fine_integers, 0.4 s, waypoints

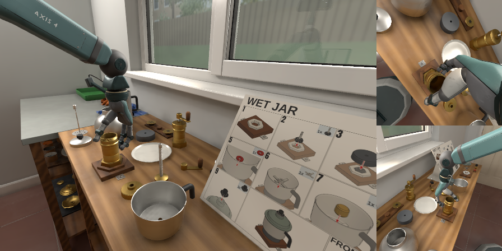R 565 73 886, -59 -14 -80, 77 19 -60, 78, tips 15 0 125, 24 93 126, 6 93 125. Base. Camera 398 -480 1152, 62 70 -36, 75 -66 2
56501,7341,88644,-16399,-20882,7007,7838,1464,-39,12484,2446,9309,12579,604,9290,12495,0,0,0

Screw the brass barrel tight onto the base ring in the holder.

56334,7462,88714,-5147,-28292,9475,7855,1466,-102,12482,2449,9412,12572,599,9311,12496,13,0,-1
